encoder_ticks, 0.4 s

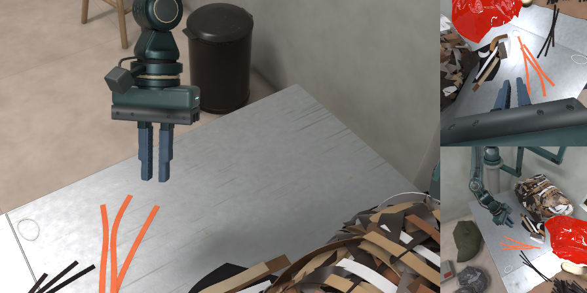R joints -35 56 81 -41 30 132, 362 458 131, -27 51 -82, 93 35 -9, 14. Camera 38 809 686, 36 -58 -73, -85 -53 0
1646,2688,2972,1579,2391,3547,14

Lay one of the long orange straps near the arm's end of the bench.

1638,2881,2659,1470,2511,3536,14
